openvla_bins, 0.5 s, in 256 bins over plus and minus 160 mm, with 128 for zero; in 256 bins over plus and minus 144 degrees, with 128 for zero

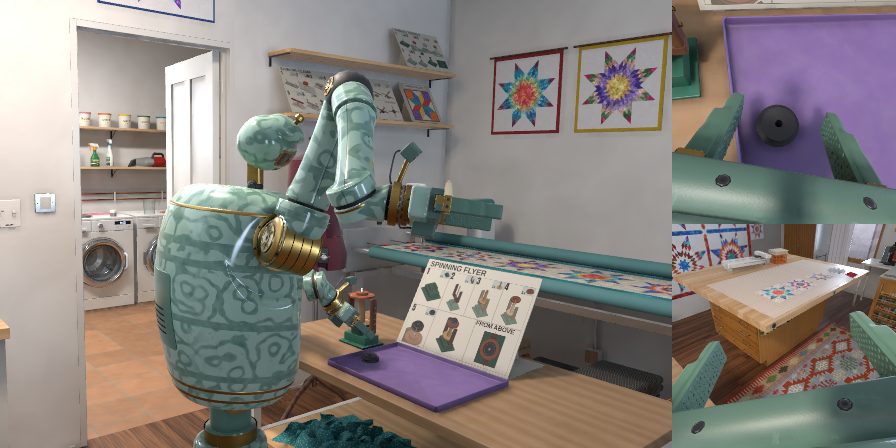R 233 -9 920, 98 16 -14, -12 -15 -98, 110. L 85 314 1763, 68 66 31, 33 11 -94, 69. Base. Camera 1411, 2 -99 -11

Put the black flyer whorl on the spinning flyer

128 128 128 128 128 128 255 129 142 125 128 131 128 159 128 128 128
